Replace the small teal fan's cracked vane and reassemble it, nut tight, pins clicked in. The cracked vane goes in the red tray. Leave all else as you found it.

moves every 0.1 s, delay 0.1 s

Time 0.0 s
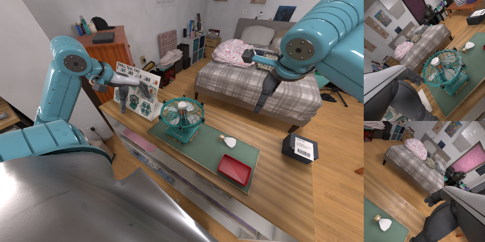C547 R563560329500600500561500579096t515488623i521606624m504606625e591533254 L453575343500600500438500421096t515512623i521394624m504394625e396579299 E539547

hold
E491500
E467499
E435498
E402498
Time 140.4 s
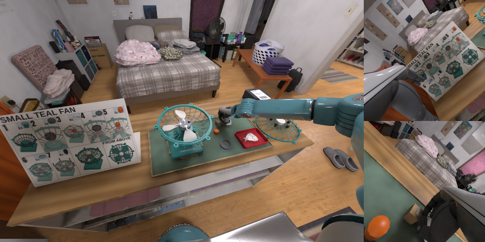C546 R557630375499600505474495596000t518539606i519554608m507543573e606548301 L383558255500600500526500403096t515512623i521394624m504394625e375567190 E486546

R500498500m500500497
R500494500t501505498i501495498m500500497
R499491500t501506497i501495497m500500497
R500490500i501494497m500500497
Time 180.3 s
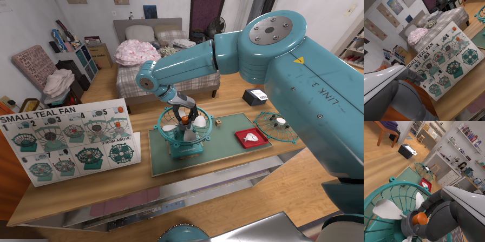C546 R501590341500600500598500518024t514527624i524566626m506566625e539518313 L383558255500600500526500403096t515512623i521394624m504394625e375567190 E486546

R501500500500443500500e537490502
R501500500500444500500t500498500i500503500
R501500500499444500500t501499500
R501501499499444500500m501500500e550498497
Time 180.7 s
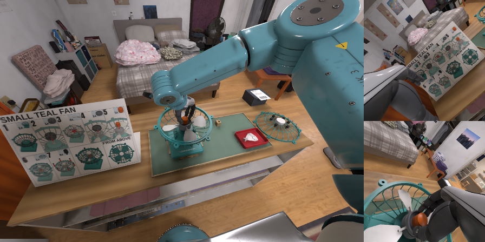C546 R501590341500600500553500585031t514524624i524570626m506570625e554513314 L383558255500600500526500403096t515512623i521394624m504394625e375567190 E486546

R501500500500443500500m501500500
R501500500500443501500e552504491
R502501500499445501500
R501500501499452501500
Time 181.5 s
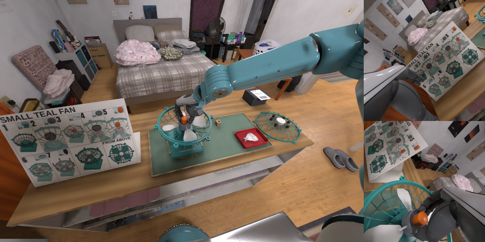C546 R502590340501600500421501561032t514523624i524570626m507570625e586514309 L383558255500600500526500403096t515512623i521394624m504394625e375567190 E486546

R500500501500467500500e512539506
R501501501500465500500e506545508
R500500500500459500500e495546510
R500500500500455500500e484541511
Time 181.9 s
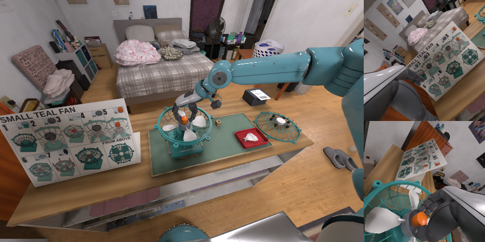C546 R502590341501600500401501517032t514523624i524570626m507570625e590527311 L383558255500600500526500403096t515512623i521394624m504394625e375567190 E486546

R500500500500450500500
R499500501500445501500
R498500501500443500500
R499500500500442500500e440499512
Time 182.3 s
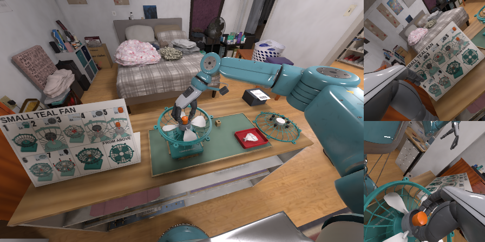C546 R502590341500600500414500449032t514523624i524570626m507570625e579541316 L383559255500600500526500403096t515512623i521394624m504394625e375567190 E486546

R499500500500442499500
R499499501501443499500e437492501
R499499501502443499500
R499499500502444499500e449484493
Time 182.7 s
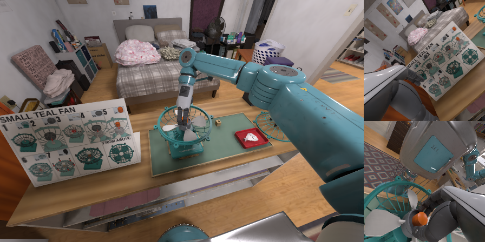C546 R502590341499600499480499402032t514523624i524570626m507570625e554540319 L383558254500600500526500403096t515512623i521394624m504394625e375567190 E486546

R499500500501451498500e460479491
R500498502502462499500e474479494
R501499502501478499500
hold
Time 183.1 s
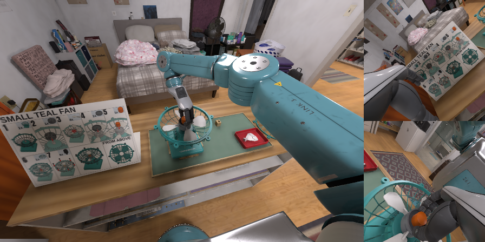C546 R501590341500600499548499412032t514523624i524570626m507570625e538534316 L383558255500600500526500403096t515512623i521394624m504394625e375567190 E486546

hold
R500500500501500500500
hold
hold
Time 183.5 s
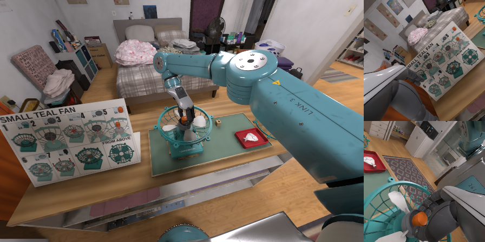C546 R501590341500600499554500416032t514523624i524570626m507570625e537533316 L383558255500600500526500403096t515512623i521394624m504394625e375567190 E486546

hold
R500500500500503500500t501504501i499493500m500495500
R500499500500507500500t501510501i499487500m500489500
R500499500500517500500t501512500m500488500
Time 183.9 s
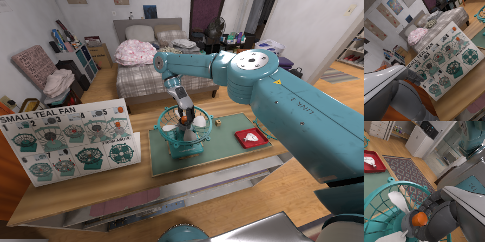C546 R501590341500600500553500415031t515524624i524569626m507569625e537533316 L383558255500600500526500403096t515512623i521394624m504394625e375567190 E486546

R500500501500529500500t500502499i500497499m500499499e513500503
R500501501500542500500t501508497i499495497m499497497
R500501502501552500500t502515494i498492496m499494495
R500500501500557500500t502519494i498489496m499490496e553496505
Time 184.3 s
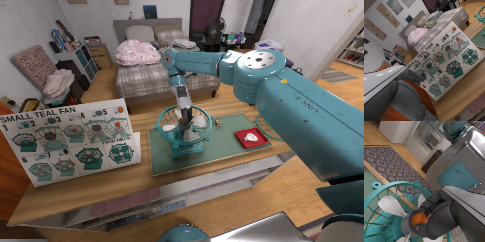C546 R502590341500600500517500401022t515528625i525564626m507566626e543533317 L383558255500600500526500403096t515512623i521394624m504394625e375567190 E486546

R500499501500558500500t502517494
R500499500500558501500t502516495e562488495
R501499500500558501500m500491497
R501499500500558501500m500492497e554483486
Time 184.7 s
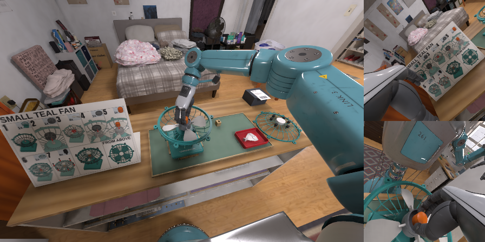C546 R502590341501600501439501421020t515530624i525564626m506565625e566530318 L383558255500600500526500403096t515512623i521394624m504394625e375567190 E486546

R500500501500557501500
R500500500500553501500e530470483 Le500501500
R500499500500548501500
R500500500500540500500
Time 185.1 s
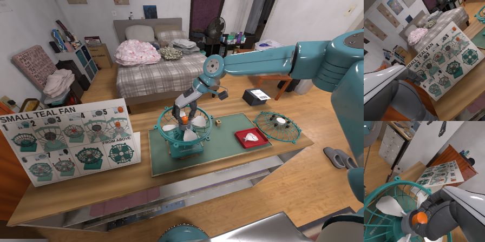C546 R502590341501600500401501489020t515529624i525564625m506565625e584521312 L383558255500600500526500403096t515512623i521394624m504394625e375567190 E486546

R500500500500529500500e486457487
R500500501500522500500
R501500501500519500500e480470490
R501500501500518500500e489482493
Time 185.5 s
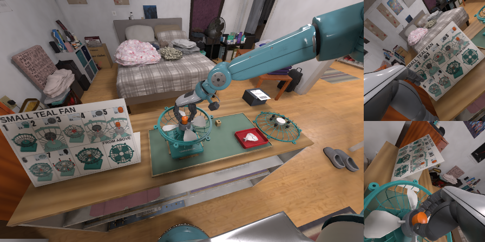C546 R502590341500600500406500535020t515529624i525564625m506565625e579504307 L383558255500600500526500403096t515512623i521394624m504394625e375567190 E486546

R501500501500518500500e494491496
R501500500500520500500e499498499
R500501500500527499500e507511505
R500500500500534500500e510524511
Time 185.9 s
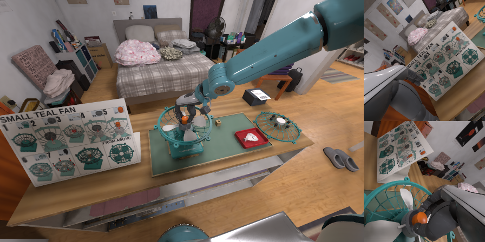C546 R502590340500600500418500558020t515529624i525564625m506565625e576499305 L383558255500600500526500403096t515512623i521394624m504394625e375567190 E486546

R500500501501539500500e505527514
R500500501501546500500e491528517
R500500501500553500500
R500500501500556500500
